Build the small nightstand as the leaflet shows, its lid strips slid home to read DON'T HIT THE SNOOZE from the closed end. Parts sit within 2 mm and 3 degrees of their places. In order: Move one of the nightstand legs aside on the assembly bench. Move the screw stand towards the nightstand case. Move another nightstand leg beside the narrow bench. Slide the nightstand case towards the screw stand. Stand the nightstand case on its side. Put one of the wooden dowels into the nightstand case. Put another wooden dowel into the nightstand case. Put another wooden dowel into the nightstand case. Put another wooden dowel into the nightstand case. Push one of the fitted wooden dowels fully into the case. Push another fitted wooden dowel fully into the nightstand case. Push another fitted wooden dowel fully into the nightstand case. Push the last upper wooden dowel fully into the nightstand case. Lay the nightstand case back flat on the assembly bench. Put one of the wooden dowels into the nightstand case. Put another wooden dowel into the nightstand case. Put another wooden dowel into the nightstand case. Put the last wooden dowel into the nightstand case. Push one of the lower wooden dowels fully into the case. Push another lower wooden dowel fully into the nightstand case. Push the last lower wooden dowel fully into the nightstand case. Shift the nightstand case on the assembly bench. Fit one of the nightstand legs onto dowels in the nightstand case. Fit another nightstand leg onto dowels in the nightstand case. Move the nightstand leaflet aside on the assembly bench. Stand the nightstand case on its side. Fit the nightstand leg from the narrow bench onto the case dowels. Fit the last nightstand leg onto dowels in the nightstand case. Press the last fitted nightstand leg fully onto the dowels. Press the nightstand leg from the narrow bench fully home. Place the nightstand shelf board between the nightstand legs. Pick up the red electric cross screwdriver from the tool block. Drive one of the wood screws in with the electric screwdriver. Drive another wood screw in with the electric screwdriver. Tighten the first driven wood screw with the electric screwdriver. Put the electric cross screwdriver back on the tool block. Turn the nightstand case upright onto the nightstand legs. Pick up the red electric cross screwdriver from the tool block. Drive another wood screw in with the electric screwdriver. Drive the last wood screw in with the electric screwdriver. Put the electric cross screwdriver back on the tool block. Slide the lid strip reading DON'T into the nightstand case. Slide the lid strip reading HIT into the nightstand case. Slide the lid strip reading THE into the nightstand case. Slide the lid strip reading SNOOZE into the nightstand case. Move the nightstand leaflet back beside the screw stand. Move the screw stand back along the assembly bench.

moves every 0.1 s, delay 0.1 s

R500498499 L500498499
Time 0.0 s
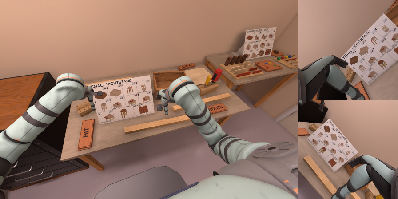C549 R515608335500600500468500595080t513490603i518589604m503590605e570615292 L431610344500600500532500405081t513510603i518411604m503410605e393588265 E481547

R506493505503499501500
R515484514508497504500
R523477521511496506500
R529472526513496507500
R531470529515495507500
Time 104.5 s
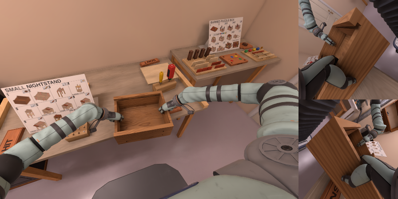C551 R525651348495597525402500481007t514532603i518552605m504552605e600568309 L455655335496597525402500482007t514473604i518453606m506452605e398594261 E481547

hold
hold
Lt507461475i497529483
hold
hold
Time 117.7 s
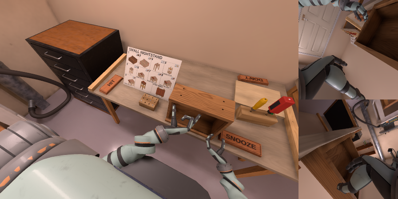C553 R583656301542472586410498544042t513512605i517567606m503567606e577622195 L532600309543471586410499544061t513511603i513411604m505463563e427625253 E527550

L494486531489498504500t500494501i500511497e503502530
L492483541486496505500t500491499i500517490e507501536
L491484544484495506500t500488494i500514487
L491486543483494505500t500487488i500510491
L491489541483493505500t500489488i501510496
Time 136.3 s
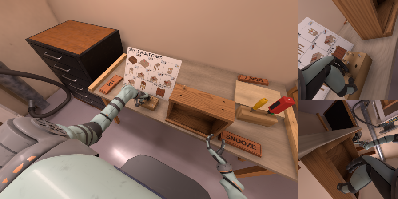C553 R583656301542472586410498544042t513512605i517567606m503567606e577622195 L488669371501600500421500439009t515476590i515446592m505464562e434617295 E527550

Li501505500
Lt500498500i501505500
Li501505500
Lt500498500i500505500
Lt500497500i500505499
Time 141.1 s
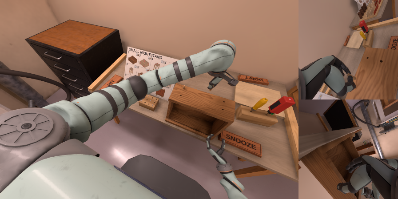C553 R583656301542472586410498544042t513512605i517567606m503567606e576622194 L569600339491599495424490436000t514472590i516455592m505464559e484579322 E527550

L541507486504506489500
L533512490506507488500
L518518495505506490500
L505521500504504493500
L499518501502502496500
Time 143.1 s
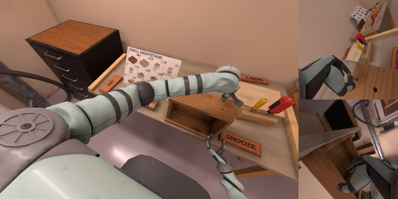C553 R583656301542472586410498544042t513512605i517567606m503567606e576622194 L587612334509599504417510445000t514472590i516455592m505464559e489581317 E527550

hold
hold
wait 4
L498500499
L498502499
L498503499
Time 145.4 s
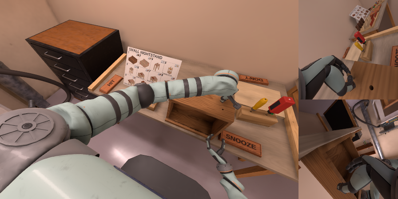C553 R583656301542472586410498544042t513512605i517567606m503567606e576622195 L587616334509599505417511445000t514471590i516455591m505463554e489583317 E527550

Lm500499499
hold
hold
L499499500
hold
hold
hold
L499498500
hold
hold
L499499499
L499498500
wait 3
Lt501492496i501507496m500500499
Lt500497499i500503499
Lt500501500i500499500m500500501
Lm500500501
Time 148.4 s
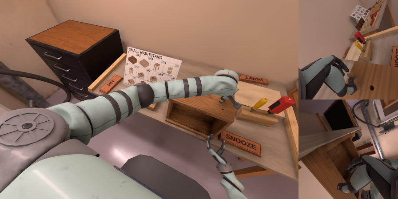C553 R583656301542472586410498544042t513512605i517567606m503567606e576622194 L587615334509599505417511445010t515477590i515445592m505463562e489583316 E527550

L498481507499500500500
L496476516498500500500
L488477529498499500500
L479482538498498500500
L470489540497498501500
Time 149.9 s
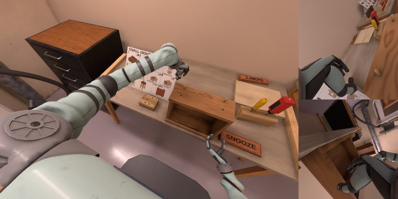C553 R583656301542472586410498544042t513512605i517567606m503567606e577622194 L538615373506600499420504441010t515477590i515444592m505463562e453584329 E527550

L459530507500499501500
L461534504500499501500
L464536501500499502500
L467539498
L470541495500499502500
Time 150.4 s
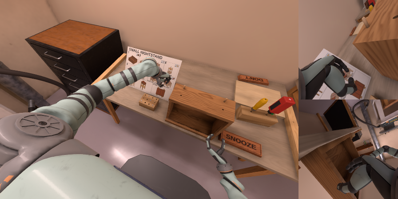C553 R583656301542472586410498544042t513512605i517567606m503567606e577622194 L517634376503600499421502439010t515477590i515444592m505463562e436592324 E527550

L474542493501499502500
L478543490
L483537490501500501500
L488529491
L494516494500500501500
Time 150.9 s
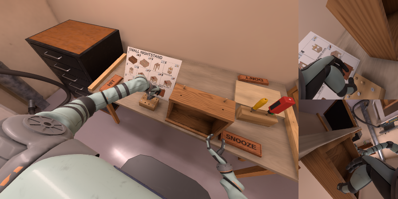C553 R583656301542472586410498544042t513512605i517567606m503567606e577622194 L504657372501600500421501438010t515477590i515444592m505463562e428601314 E527550

hold
hold
hold
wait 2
L502498499
hold
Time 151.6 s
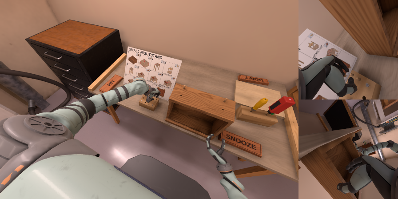C553 R583656301542472586410498544042t513512605i517567606m503567606e577622194 L504659371500600500421500438010t515477590i515444592m505463562e428602314 E527550

hold
hold
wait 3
L499509499
L499519499
L499519499
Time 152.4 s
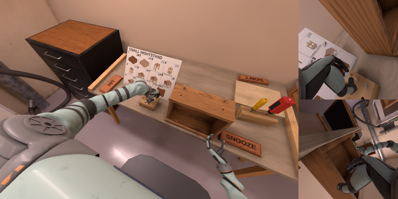C553 R583656301542472586410498544042t513512605i517567606m503567606e577622195 L504662371500600499421500438010t515477590i515444592m505463562e429602314 E527550

L499514500
L500509500
L500506499
hold
L500500499
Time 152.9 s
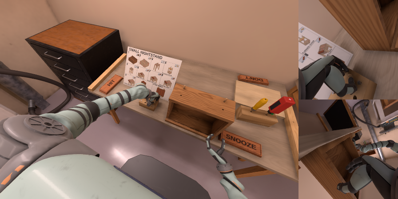C553 R583656301542472586410498544042t513512605i517567606m503567606e577622194 L504669371500600500421500438010t515477590i515444592m505463562e431604313 E527550

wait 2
Lt500498500i500503500
Lt500495500i500505500
Li500505500
Li501505500
Li501505500
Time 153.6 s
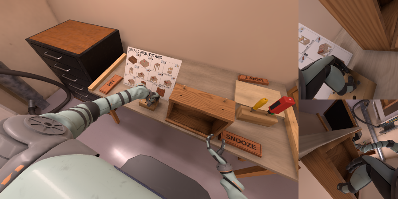C553 R583656301542472586410498544042t513512605i517567606m503567606e577622194 L504669371500600500421500438004t515473590i515449592m506463562e432604313 E527550

Lt500499500i501505500
Lt500498500i500505499
Lt500502500i500501499
Lt500500499i500501499m500500499
Lt500499499m500500498
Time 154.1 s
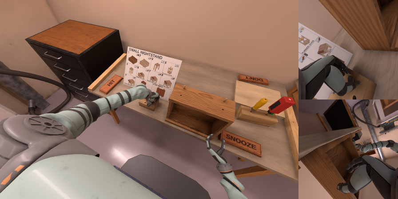C553 R583656301542472586410498544042t513512605i517567606m503567606e577622194 L504669371500600500421500438001t514473591i516454592m506463562e432604313 E527550

Lt500497499i500502499m500500497
hold
hold
L500493499m500500499
L499488499
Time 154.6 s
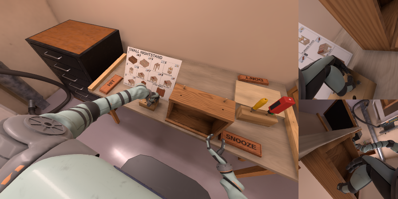C553 R583656301542472586410498544042t513512605i517567606m503567606e577622194 L504669371500600500421500438000t514472590i516454591m506463559e432604313 E527550

L499487499
L500487499
L500487500
L500488500
L500492499
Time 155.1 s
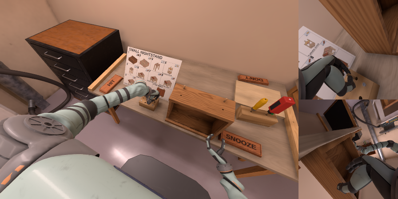C553 R583656301542472586410498544042t513512605i517567606m503567606e577622194 L504663371500600500421500438000t514472590i516454591m506463558e429603313 E527550

hold
hold
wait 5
L504483496500501500500
L508467492501503501500
L511457490501504501500
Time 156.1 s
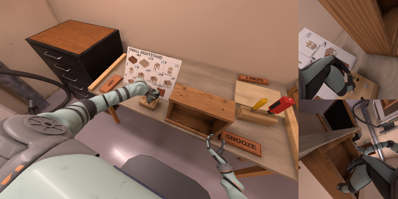C553 R583656301542472586410498544042t513512605i517567606m503567606e577622194 L505659371500600500421500439000t514472590i516454591m506463558e428602314 E527550

L513452489500504501500
L514450489500505501500
L514450489500504501500
L515450488500504500500
L515450487499504500500
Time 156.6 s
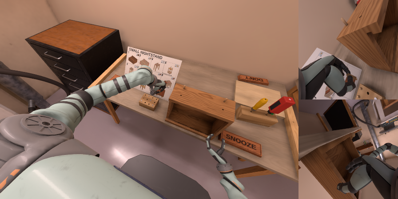C553 R583656301542472586410498544042t513512605i517567606m503567606e577622194 L512634365499600501416499445000t514472590i516454591m506463558e427594320 E527550

L517451486499503500500
L519453485
L522456482499501499500
L526462478
L531477473498499498500
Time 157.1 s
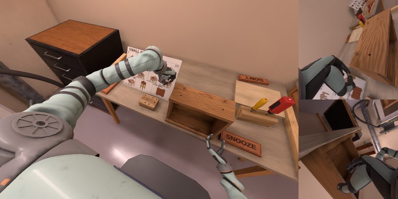C553 R583656301542472586410498544042t513512605i517567606m503567606e577622194 L523607356499600500414500449000t514472590i516454591m506463558e436581330 E527550

L534494471498497496500
L526510477499497497500
L515521486499498498500
L506520494
L500514498
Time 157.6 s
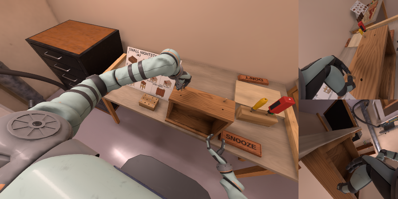C553 R583656301542472586410498544042t513512605i517567606m503567606e576622195 L536608345503600498416501446000t514472590i516454591m506463558e444585329 E527550

L499506499
hold
hold
hold
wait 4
L499499499
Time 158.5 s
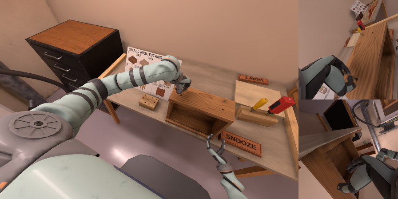C553 R583656301542472586410498544042t513512605i517567606m503567606e577622194 L537612345503600498416502446000t514472590i516454591m506463558e444587328 E527550

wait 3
L499500499
L499502499
L499502499
L499502499500500499500
L499503499
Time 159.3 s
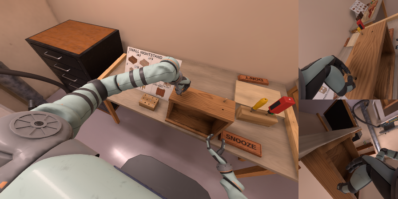C553 R583656301542472586410498544042t513512605i517567606m503567606e577622194 L537613345504600498416502446000t514472590i516454591m506463558e444588328 E527550

L499503499
hold
hold
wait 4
L499500499t501496498i500503499
L499501499t501492496i501506497m500500498
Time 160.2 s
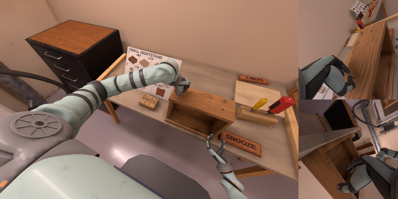C553 R583656301542472586410498544042t513512605i517567606m503567606e577622194 L537615345504600498416502446000t514471590i516454591m506463558e443589327 E527550

L499501499t502491495i502508496
L499502499t501491496m500500497
hold
L500501499i498508496m500500498
Lm500500498
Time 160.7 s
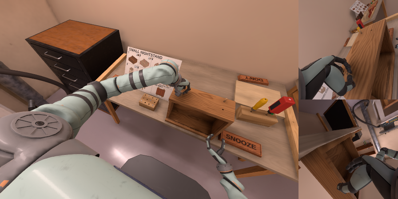C553 R583656301542472586410498544042t513512605i517567606m503567606e577622195 L536616345504600498416503446000t515470589i520455592m506463555e443589327 E527550

hold
hold
L499499500t503492497i500509495m500499499
hold
hold
hold
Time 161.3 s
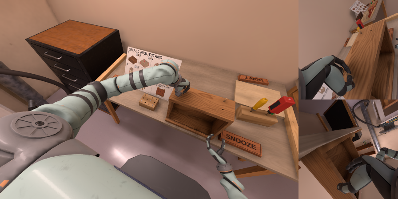C553 R583656301542472586410498544042t513512605i517567606m503567606e577622195 L537616345504600498416503446000t514470589i517455592m506462553e443589327 E527550

L499498499
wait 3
Li500509493
Lt501496498i499505497
Lt500501500i501500500
Li501499500
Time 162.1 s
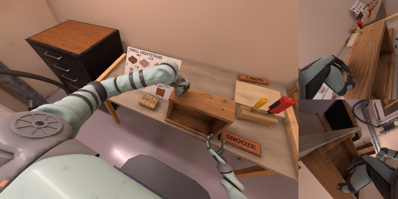C553 R583656301542472586410498544042t513512605i517567606m503567606e576622194 L536616345504600498416502446000t514470590i516454592m506462553e443589327 E527550

Lt500502500i501498500
Lt500502500i500498500
Lt500504500i501497500
L500499499t500507501i499491499m500501504
Lt500504500m500502506
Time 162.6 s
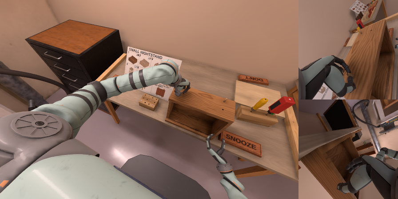C553 R583656301542472586410498544042t513512605i517567606m503567606e577622194 L536616345504600498416502446005t514474590i518451593m506462553e443589327 E527550

Lt500501500i498495499m500501506
Li498499500m500500505
Li498500500
Lm500500502
L499495500t500501501
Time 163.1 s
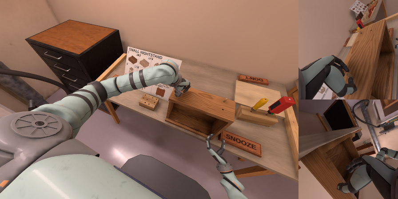C553 R583656301542472586410498544042t513512605i517567606m503567606e577622194 L536616345504600498416502446010t514476590i515444592m506464561e443589327 E527550

L499489500m500500501
L495482503499500500500
L489477507498500501500
L479485514497500501500
L468503522496499500500
